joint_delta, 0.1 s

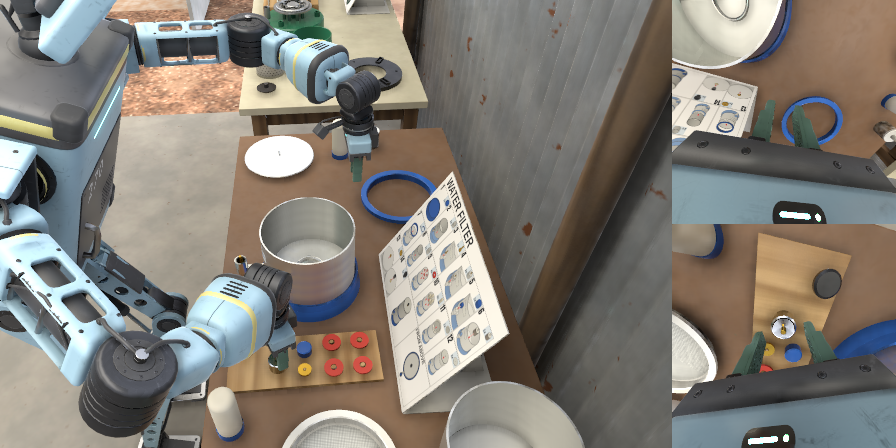R joints 93 49 -104 108 -111 68 -141, 418 -239 63, -1 0 -100, -43 90 1, 54. L joints 108 19 -93 65 88 -85 50, 608 130 222, 0 1 -100, -5 100 1, 26. Torso joints 446. Base. Camera 517 -806 962, 3 72 -69, 100 -5 -1

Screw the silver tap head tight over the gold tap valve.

R481490495479485481497500 L499500500500500500500500
